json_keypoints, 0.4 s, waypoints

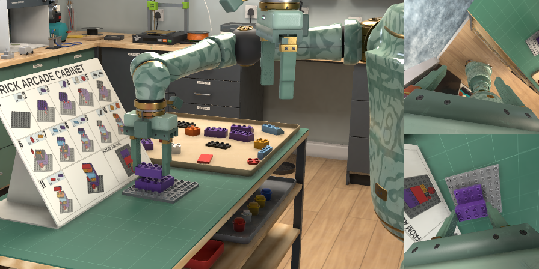R 621 -158 55, 0 1 -100, -83 55 1, 62. L 446 216 306, 0 0 -100, 0 -100 0, 110. Base. Camera 725 1259 499, -15 -96 -25, -99 15 1
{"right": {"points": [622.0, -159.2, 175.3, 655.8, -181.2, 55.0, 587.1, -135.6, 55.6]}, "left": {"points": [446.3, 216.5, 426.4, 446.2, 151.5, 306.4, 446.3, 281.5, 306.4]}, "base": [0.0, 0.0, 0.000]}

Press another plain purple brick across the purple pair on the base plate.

{"right": {"points": [621.9, -157.6, 169.4, 651.8, -178.0, 49.4, 591.4, -137.8, 49.4]}, "left": {"points": [446.2, 216.5, 426.4, 446.1, 151.5, 306.4, 446.2, 281.5, 306.4]}, "base": [0.2, 0.2, 0.000]}
